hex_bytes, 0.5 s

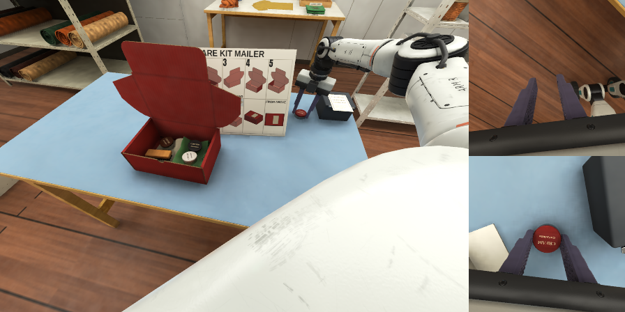R 294 469 619, -4 100 4, 85 6 -52, 48. L -551 324 18, 0 100 0, 83 0 55, 35. Base. Head -32 52. Camera 491, 0 78 62, 100 0 0

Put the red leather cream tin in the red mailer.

6C19764CE8997D2805B2A800800800800800800B92800800800800800
